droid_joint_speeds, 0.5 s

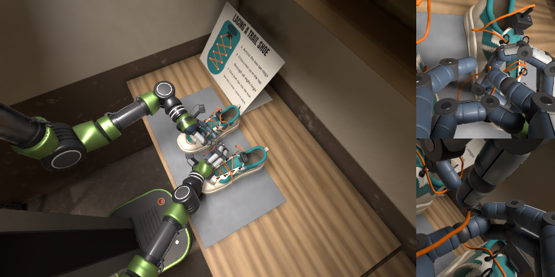R joints -36 -5 75 62 -6 -30, 537 79 140, 92 35 20, 3 -54 84, 0, tips 0 -4 129, 12 5 132, -12 3 130. L joints 14 -5 90 81 -94 45, 506 114 143, 52 -61 -60, -37 -79 48, 0, tips 0 10 146, 12 -18 146, -12 22 98. Torso joints 743. Base. Camera 361 -136 800, 19 37 -91, 89 -45 0

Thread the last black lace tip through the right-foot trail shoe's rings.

[0.00, 0.00, 0.00, 0.00, 0.00, 0.00, 1.00, 0.000, 0.000, 0.000, 0.000, 0.000, 0.000, 0.000, 0.000, 0.000, -0.05, -0.05, -0.01, 0.20, 0.27, 0.39, 1.00, 0.000, 0.000, 0.000, 0.000, 0.000, 0.000, 0.000, 0.000, 0.000, 0.000, 0.000, 0.000, 0.000]
